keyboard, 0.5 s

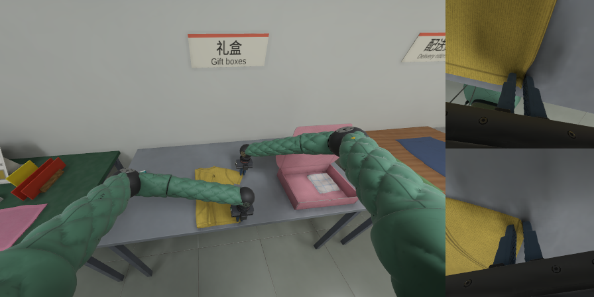R 139 806 720, -5 100 -1, 99 5 13, 12. L 91 806 392, -5 100 0, 99 5 14, 13. Base. Camera 819, 0 63 78, 100 0 0

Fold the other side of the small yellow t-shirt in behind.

R> a4 s1 j2 x10 L> a4 s1 k1 j2 x6
